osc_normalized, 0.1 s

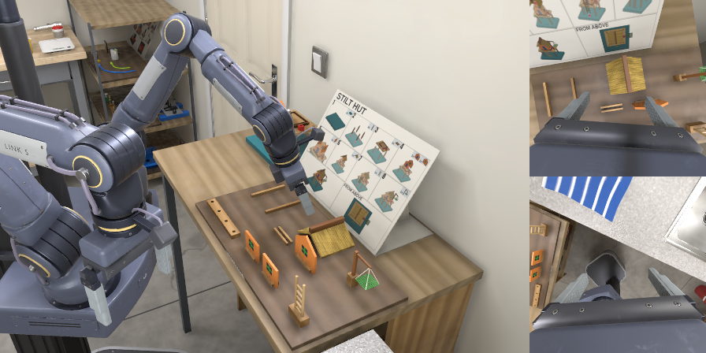R 290 -403 303, 0 0 -100, -50 -87 0, 110. L 544 73 148, 33 14 -93, 28 -96 -5, 100. Base. Camera 511 -907 827, -5 84 -54, 100 6 0

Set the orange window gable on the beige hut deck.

[0.000, 0.000, 0.000, 0.000, 0.000, 0.000, -1.00, 0.018, -0.138, -0.031, -0.001, -0.028, 0.088, -0.82, 0.000, 0.000, 0.000]
